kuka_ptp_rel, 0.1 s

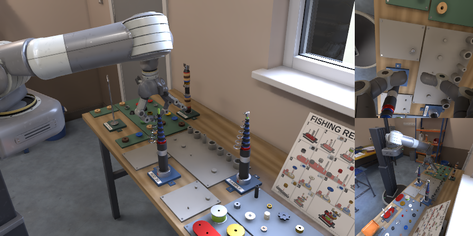R joints 60 78 73 114 116 -83 -90, 553 -50 172, 3 -2 -100, 97 -24 3, 23, tips 0 -24 158, 30 125 157, 0 22 160, -30 123 159. Torso joints 895. Base. Camera -266 -850 763, 68 57 -46, 63 -78 -4

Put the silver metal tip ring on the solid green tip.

PTP_REL {A1 -1.17, A2 1.07, A3 -2.32, A4 -0.84, A5 -2.59, A6 1.99, A7 7.06}
GRIP(22.3)
